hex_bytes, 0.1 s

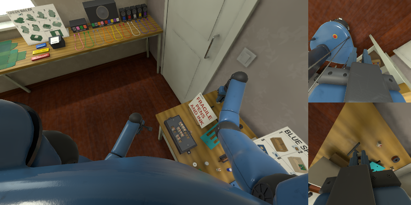R 454 721 445, -1 100 0, 98 1 -22, 13. L -108 889 281, 0 100 0, 51 0 86, 20. Base. Camera 1586, 0 86 51, 100 0 0

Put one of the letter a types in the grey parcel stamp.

6C683E79C822812968E167FE7FC801800800800C90800800800
